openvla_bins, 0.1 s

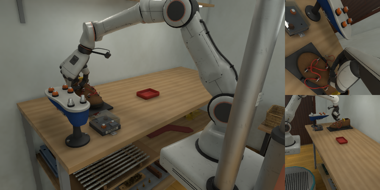R -320 -38 987, -10 61 78, -66 55 -52, 0, tips 25 55 154, 27 76 156, 9 62 96, -14 59 85, -30 57 77. Base. Camera 445, 4 -93 -37

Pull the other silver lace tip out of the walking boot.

128 129 127 128 128 128 0 128 128 128 128 128 128 128 128 128 128 128 128 128 128 128 128 128 128
